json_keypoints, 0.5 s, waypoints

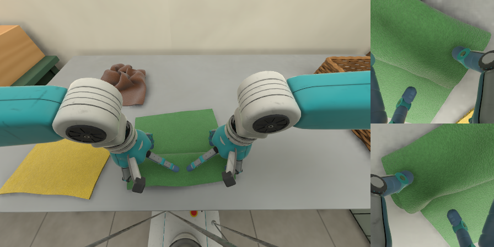R 292 -97 44, 5 8 -100, 90 43 8, 62, tips 0 -38 123, 96 0 109, 0 38 123, -95 0 109. L 279 112 44, 6 -6 -100, -95 31 -7, 65, tips 0 39 123, 95 0 110, 0 -39 123, -92 0 112. Base. Head 0 54. Camera 149 0 395, 58 0 -81, 0 -100 0
{"right": {"points": [286.3, -106.3, 163.7, 255.6, -114.9, 40.9, 329.3, -79.3, 47.4], "thumb": [0.0, -38.0, 123.2], "index": [96.0, 0.0, 108.6], "middle": [0.0, 37.5, 123.3], "ring": [-94.9, 0.0, 109.1]}, "left": {"points": [271.8, 119.5, 163.6, 238.2, 125.3, 40.9, 319.2, 99.0, 47.2], "thumb": [0.0, 39.4, 123.2], "index": [94.7, 0.0, 109.9], "middle": [0.0, -39.4, 123.3], "ring": [-92.0, 0.0, 112.2]}, "base": [0.0, 0.0, 0.000], "head": [-0.001, 0.950]}

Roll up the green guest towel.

{"right": {"points": [282.2, -108.0, 140.2, 258.2, -113.8, 17.0, 324.5, -81.8, 24.8], "thumb": [0.0, -34.7, 123.2], "index": [97.0, 0.0, 108.6], "middle": [0.0, 33.5, 123.3], "ring": [-95.9, 0.0, 109.1]}, "left": {"points": [268.5, 119.9, 140.1, 241.4, 124.2, 17.1, 314.5, 100.5, 24.4], "thumb": [0.0, 35.4, 122.2], "index": [95.7, 0.0, 108.9], "middle": [0.0, -35.3, 123.3], "ring": [-96.0, 0.0, 108.2]}}
